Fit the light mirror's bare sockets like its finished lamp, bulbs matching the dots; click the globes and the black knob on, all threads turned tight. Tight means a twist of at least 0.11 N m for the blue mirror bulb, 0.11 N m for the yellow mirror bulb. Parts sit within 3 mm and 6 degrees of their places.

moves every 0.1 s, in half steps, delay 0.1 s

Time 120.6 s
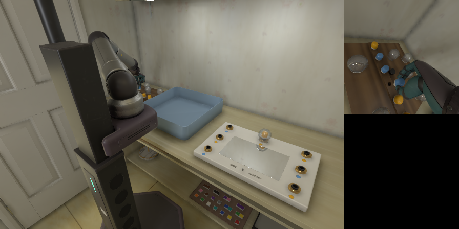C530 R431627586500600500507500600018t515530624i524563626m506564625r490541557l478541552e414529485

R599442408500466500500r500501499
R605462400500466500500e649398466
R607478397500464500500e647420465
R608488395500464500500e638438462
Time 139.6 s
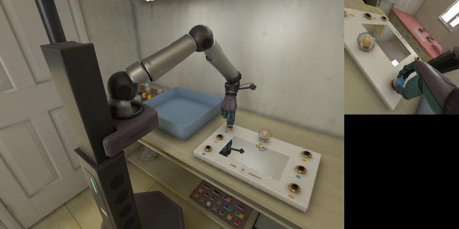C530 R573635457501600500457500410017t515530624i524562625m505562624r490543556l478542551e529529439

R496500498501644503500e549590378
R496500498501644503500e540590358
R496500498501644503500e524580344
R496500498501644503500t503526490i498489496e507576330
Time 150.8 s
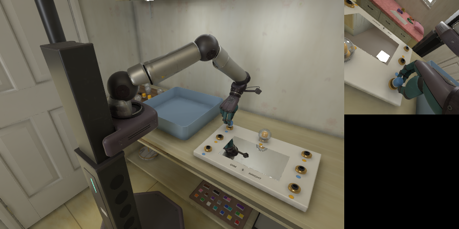C530 R572636458499600500431500428013t508532623i524564625m505558623r490543556l478542551e533536434

R504496493t502496500i500505500m500505500
R503496495500478500500t504491500i500509500m501510501r500499502l500499501
R502496496500448500500t507491501i500505501m501512502r500498506l501498505
R498498499500420500500t507493501i500502500r500499504l500499504
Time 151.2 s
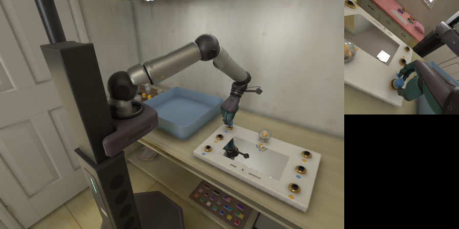C530 R573636457500600500435500424029t510525623i524571625m506567624r490542557l478541552e532534434

R497496501501406498500t503498501m500503501r500498504l500499503
R497480501498422499500t501501500r500499505l501498503
R496456503498450499500
R481440517500468500500t500501500r500501503l501499502
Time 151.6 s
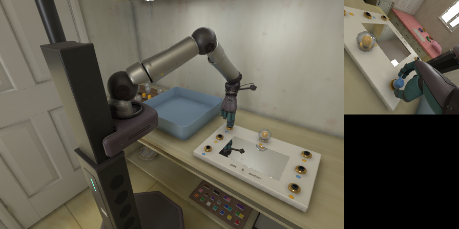C530 R573635457500600500471500404036t515521624i524571625m506572625r490540562l478539556e530529435

R460432535500470500500r500500502l500500501
R434440557500462500500r500500501l500501501
R416454573500456500500
R405472580500450500500l500501501
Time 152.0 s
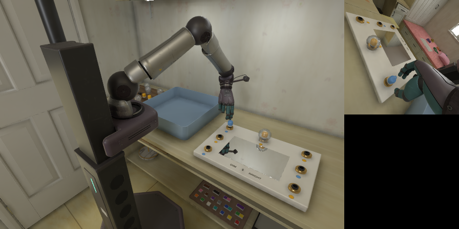C530 R567625463500600500493500400035t515522624i524571625m506572625r490540566l479539558e523517437

R401482585500448500500
R400490586500448500500
R399494588500448500500
R399498588500448500500
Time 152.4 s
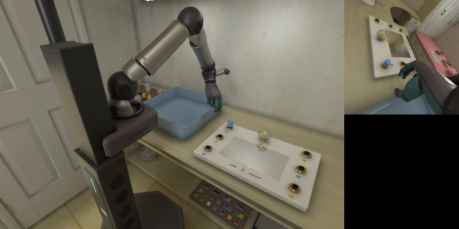C530 R553622475500600500518500402035t515522624i524571625m506572625r490540566l478539559e518512442

R399498588500446500500
R397498587500446500500
R399498588502446501500
R400498586502448501500
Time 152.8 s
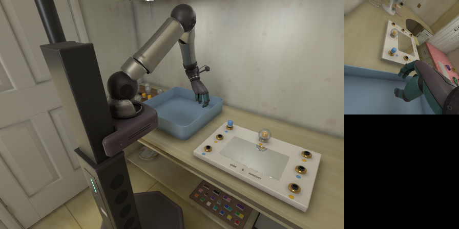C530 R537622489500600500546500411035t515522624i524571625m506572625r490540566l478539559e512510450

R400498586500448500500
R400498586500448500500
R400500586500446500500
R400500586500448500500
